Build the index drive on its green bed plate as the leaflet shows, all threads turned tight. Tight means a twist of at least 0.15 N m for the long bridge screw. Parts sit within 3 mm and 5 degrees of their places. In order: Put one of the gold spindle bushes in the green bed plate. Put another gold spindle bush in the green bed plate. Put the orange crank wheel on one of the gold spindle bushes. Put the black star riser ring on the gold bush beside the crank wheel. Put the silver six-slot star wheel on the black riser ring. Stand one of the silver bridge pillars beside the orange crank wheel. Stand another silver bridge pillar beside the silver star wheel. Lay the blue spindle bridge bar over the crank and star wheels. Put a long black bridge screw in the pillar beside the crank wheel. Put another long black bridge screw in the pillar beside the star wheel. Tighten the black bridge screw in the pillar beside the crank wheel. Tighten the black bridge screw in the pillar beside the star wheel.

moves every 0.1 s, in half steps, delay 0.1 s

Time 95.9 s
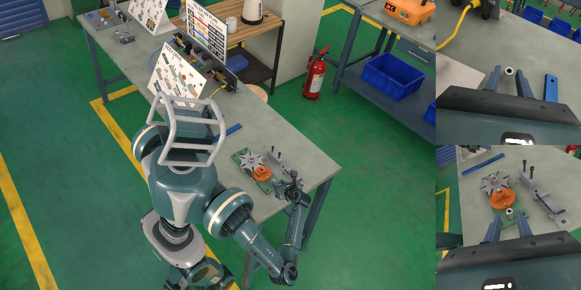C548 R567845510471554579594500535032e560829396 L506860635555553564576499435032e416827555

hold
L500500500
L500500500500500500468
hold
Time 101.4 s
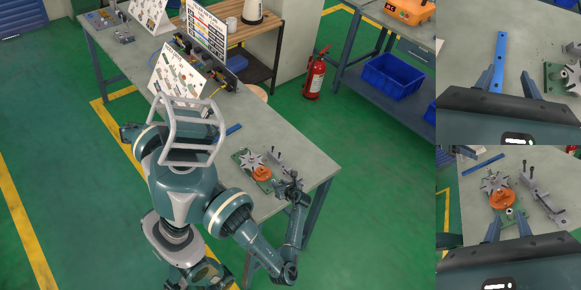C548 R567845510471554579594499535032e560829396 L505851594559570541558499418056e399816557

L485500514499490504500
hold
L498500500
hold
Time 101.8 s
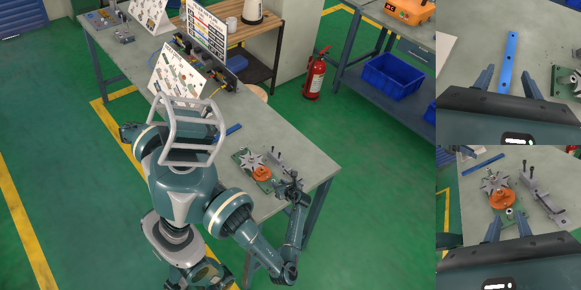C548 R567845510471554579594499535032e560829396 L503851596556571543561500421059e399815557

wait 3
L508522506500500500489
L516542513500500500483
L520552514
L517548512e521518495
L511538510e516512498
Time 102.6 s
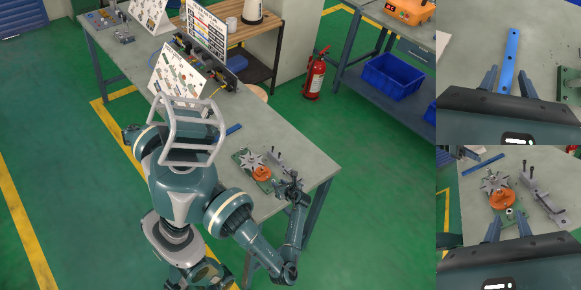C548 R567845510471554579594500535032e560829396 L506860598556571543561500421042e403820555

L508522506
hold
L500502500
L498502500498500500460
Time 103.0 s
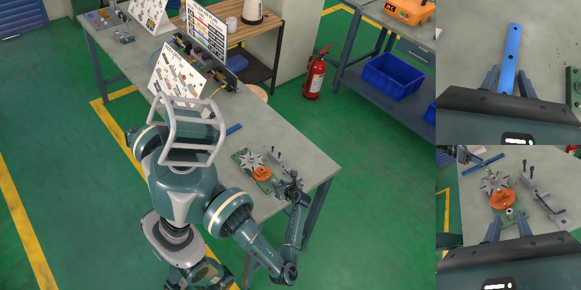C548 R567845510471554579594500535032e560829396 L507864599556571543561500421042e404822555

L500500500498500500460
L500500500500500500463
hold
hold
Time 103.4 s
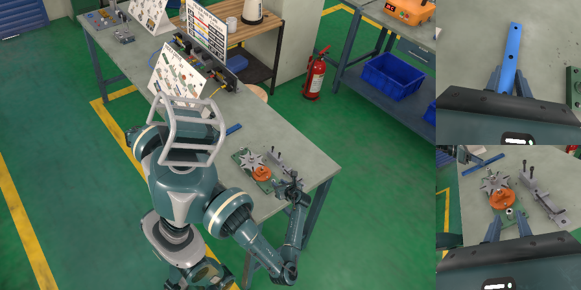C548 R567845510471554579594499535032e560829396 L507864599556571543561499421030e404821555

hold
L503474495500504500500
L510450489500510500500
L523446476501520498500
L535464458500532498500
